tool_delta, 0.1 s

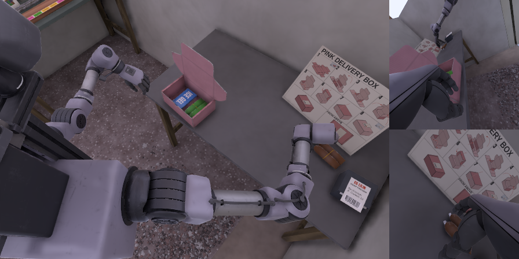R 475 936 406, 0 99 -15, 74 10 67, 90, tips 15 -6 125, 25 99 125, 5 99 125, -15 99 121, -39 97 106. L -319 856 674, 6 100 4, -94 5 33, 31, tips 15 -23 124, 23 -70 125, 5 -70 125, -13 -70 122, -33 -71 109. Base. Camera 1810, -6 88 47, 100 6 0

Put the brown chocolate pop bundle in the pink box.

R449522495491502509500t500500500i500500500m500501500r500500500l500500500 L500500500500500500501t500500500i500500500m500500501r500500500l500500500 B500500500
